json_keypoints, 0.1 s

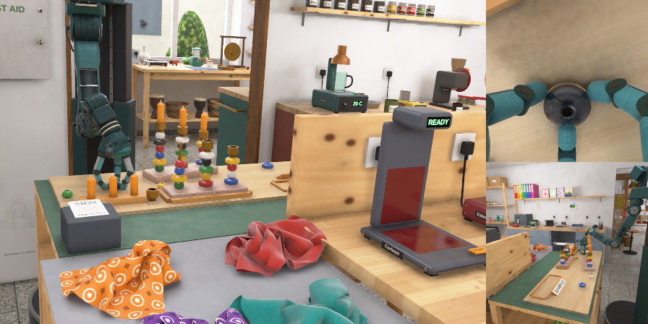R 454 220 29, 0 0 -100, -38 -92 0, 44, tips 0 -30 152, 26 15 152, -26 15 152. Base. Camera 1950 678 525, -97 -5 -26, -7 100 6
{"arm": {"points": [453.6, 219.8, 149.1, 466.3, 249.5, 29.2, 441.9, 190.2, 29.1], "thumb": [0.0, -30.2, 152.2], "index": [26.5, 15.3, 152.3], "middle": [-26.1, 15.1, 152.3]}, "base": [0.0, 0.0, 0.000]}

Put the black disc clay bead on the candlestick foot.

{"arm": {"points": [453.7, 219.8, 148.1, 462.7, 240.7, 28.1, 445.6, 199.1, 28.0], "thumb": [0.0, -19.4, 149.1], "index": [12.6, 7.3, 147.2], "middle": [-11.9, 6.9, 147.1]}}
